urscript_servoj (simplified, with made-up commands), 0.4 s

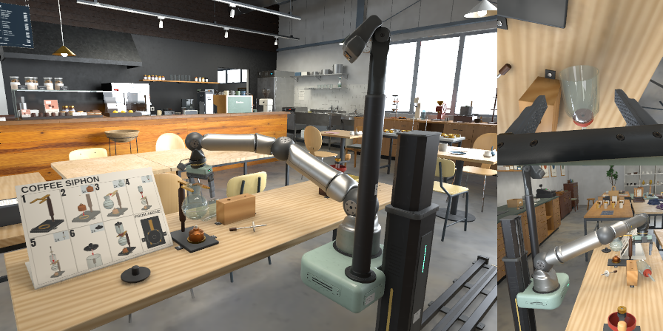R joints 2 66 79 63 -68 99 -47, 606 283 126, 1 -15 -99, 96 27 -3, 96. Torso joints 377. Base. Camera -537 963 525, 76 -62 -21, -63 -78 1
servoj([0.0306, 1.1438, 1.3746, 1.0926, -1.1888, 1.7281, -0.8265])
rq_move(32)
set_torso([0.377])
set_base([0.000, 0.000, 0.0000])

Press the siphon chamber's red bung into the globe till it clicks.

servoj([0.0452, 1.1552, 1.3614, 1.1331, -1.1904, 1.6956, -0.8045])
